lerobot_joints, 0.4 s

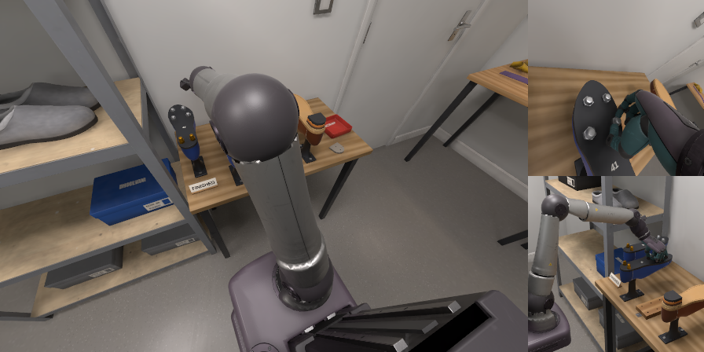R joints -24 23 -22 87 -26 52 67, 605 -11 167, -1 1 -100, 66 -75 -1, 4, tips 19 33 106, 18 60 108, 6 43 64, -10 41 57, -22 41 52. Torso joints 507. Base. Camera 11 124 625, 56 -25 -79, -40 -91 0
{"j1.pos": -23.8, "j2.pos": 23.1, "j3.pos": -21.8, "j4.pos": 86.6, "j5.pos": -26.0, "j6.pos": 51.9, "j7.pos": 66.8, "grip.pos": 4, "thumb_x.pos": 19.0, "thumb_y.pos": 32.6, "thumb_z.pos": 105.9, "index_x.pos": 18.2, "index_y.pos": 60.4, "index_z.pos": 108.2, "middle_x.pos": 6.2, "middle_y.pos": 43.3, "middle_z.pos": 64.2, "ring_x.pos": -9.8, "ring_y.pos": 41.0, "ring_z.pos": 57.3, "little_x.pos": -21.5, "little_y.pos": 40.8, "little_z.pos": 52.5, "t1.pos": 507.5, "forward.pos": 0.0, "left.pos": 0.0, "turn_left.pos": 0.0}

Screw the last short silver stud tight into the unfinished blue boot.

{"j1.pos": -27.0, "j2.pos": 26.1, "j3.pos": -24.4, "j4.pos": 83.3, "j5.pos": -27.0, "j6.pos": 59.0, "j7.pos": 77.3, "grip.pos": 14, "thumb_x.pos": 18.4, "thumb_y.pos": 26.0, "thumb_z.pos": 107.0, "index_x.pos": 17.1, "index_y.pos": 67.1, "index_z.pos": 107.9, "middle_x.pos": 6.1, "middle_y.pos": 43.3, "middle_z.pos": 67.7, "ring_x.pos": -9.7, "ring_y.pos": 39.8, "ring_z.pos": 60.4, "little_x.pos": -21.6, "little_y.pos": 39.9, "little_z.pos": 54.4, "t1.pos": 507.4, "forward.pos": -0.1, "left.pos": 0.0, "turn_left.pos": 0.0}
